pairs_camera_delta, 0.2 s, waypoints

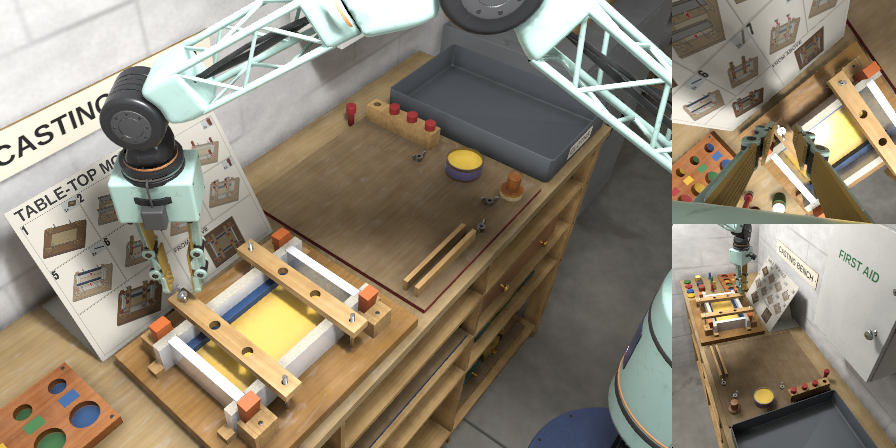R -261 89 1110, 0 72 70, 100 -2 2, 38. Camera 996, 0 -72 -70

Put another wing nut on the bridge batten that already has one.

position x=+27 y=-26 z=+14 rotation rx=+0.0 ry=-0.9 rz=-0.9
